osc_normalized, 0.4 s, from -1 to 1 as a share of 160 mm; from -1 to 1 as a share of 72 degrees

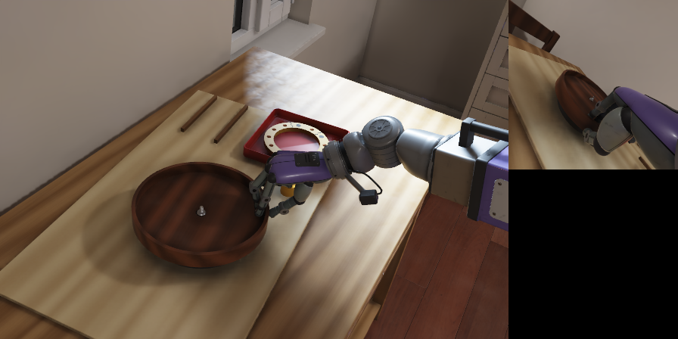R 652 -219 841, 36 7 -93, 90 25 37, 11, tips 15 33 121, 24 59 122, 6 59 122, -8 29 66, -17 31 57. Base. Camera 572 487 1484, 12 -77 -62, -97 -23 10

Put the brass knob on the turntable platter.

[-0.003, 0.002, 0.102, 0.000, 0.000, 0.000, 0.66, -0.002, 0.012, 0.010, -0.006, -0.010, -0.003, 0.000, -0.008, -0.002, -0.006, 0.006, 0.023, 0.000, 0.003, 0.023, 0.000, 0.000, 0.000]
